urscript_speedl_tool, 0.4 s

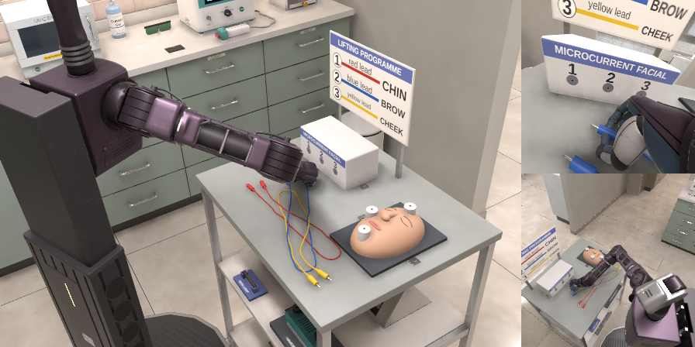R 59 932 1283, -8 90 43, 98 -1 20, 2, tips 15 27 90, 16 46 91, 5 38 53, -8 34 48, -18 34 43. Base. Camera 938, -4 57 82, 100 8 0

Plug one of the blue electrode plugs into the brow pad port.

speedl(in_tool([-0.012, 0.071, -0.196, -0.31, -0.32, -0.53]), a=5)
rq_move(255)
set_thumb([-0.003, -0.021, 0.012])
set_index([-0.003, 0.018, 0.013])
set_middle([0.000, 0.000, 0.000])
set_ring([-0.002, 0.004, -0.004])
set_little([-0.001, 0.004, -0.004])
set_base([0.000, 0.000, 0.000])
